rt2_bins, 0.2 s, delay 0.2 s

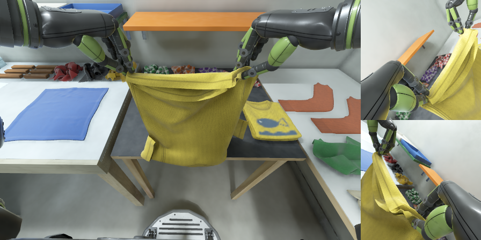R 378 -121 324, 31 30 -91, 65 63 42, 2, tips 16 31 123, 21 48 125, 4 47 126, -12 47 122, -28 49 110. L 378 120 323, 30 -29 -91, -67 62 -42, 0, tips 13 -40 125, 22 -48 125, 2 -49 125, -12 -47 122, -27 -49 109. Base. Camera 99 1 472, 66 1 -75, 2 -100 0

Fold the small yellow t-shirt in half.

0 144 128 115 128 129 124 255 128 128 128 128 128 128 128 128 128 128 128 128 128 128 128 144 128 115 128 129 132 255 128 128 128 128 128 128 128 128 128 128 128 128 128 128 128 128 128 128
